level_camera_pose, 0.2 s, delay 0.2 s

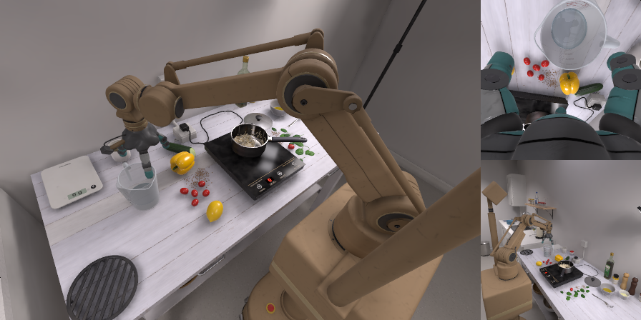R -252 528 505, 0 100 0, -38 0 93, 131, tips 0 -76 120, 66 38 119, -66 38 119. Camera 755, 7 72 69, 100 -9 0
R437632376500600500462500593131t500500500i500500500m500500500

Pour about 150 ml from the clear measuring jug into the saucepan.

R428640373500600500478500598131t500501499
